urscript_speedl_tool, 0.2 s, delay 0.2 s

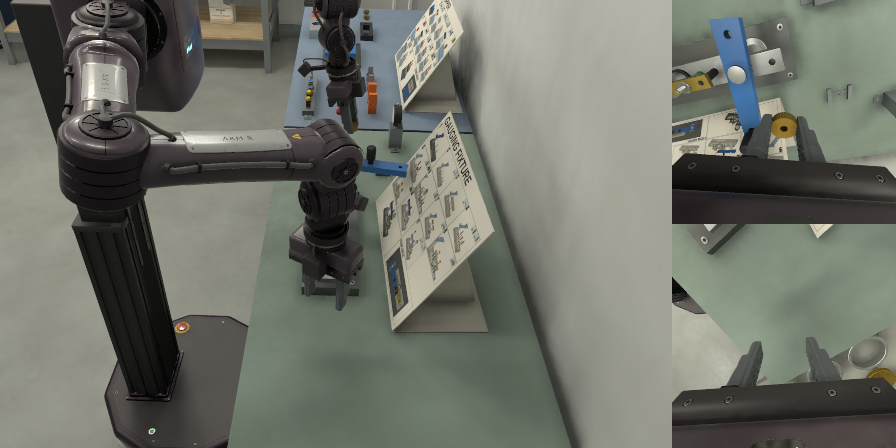R 0 708 667, 0 100 0, 86 0 -51, 50. L 54 688 1195, 19 98 -6, 33 0 94, 27. Base. Camera 1754, 2 64 77, 100 -3 0

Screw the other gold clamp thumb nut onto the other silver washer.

speedl(in_tool([-0.002, 0.000, 0.000, 0.00, 0.00, 0.00]), a=5) # right
rq_move(139) # right
speedl(in_tool([-0.020, -0.243, 0.070, 0.01, -0.01, 0.07]), a=5) # left
rq_move(255) # left
set_base([0.000, 0.000, 0.00])
